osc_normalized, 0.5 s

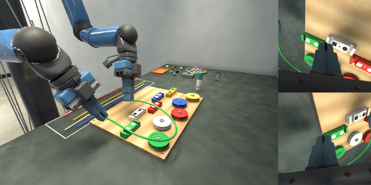R 612 -38 92, 24 39 -89, -6 92 39, 4. L 604 88 92, 28 -36 -89, -6 92 -39, 4. Camera 920 -237 319, -58 70 -42, 78 62 -4

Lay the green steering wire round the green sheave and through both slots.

[0.000, -0.002, -0.259, 0.000, 0.000, 0.000, 0.99, 0.000, -0.002, -0.258, 0.000, 0.000, 0.000, 1.00]
